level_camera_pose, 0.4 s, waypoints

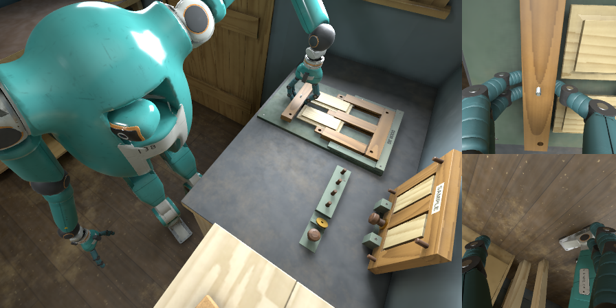R -607 1104 200, 20 97 -13, -13 16 98, 126, tips 0 -75 146, 12 74 147, -12 74 147. L 261 580 643, -1 100 1, 82 1 -57, 33, tips 0 25 145, 12 -26 146, -12 -25 146. Base. Camera 1461, -1 83 55, 100 1 0
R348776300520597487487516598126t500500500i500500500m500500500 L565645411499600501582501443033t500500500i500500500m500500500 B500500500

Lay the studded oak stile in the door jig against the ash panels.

L569646409499600501582501443018t500473489i500522493m500524491
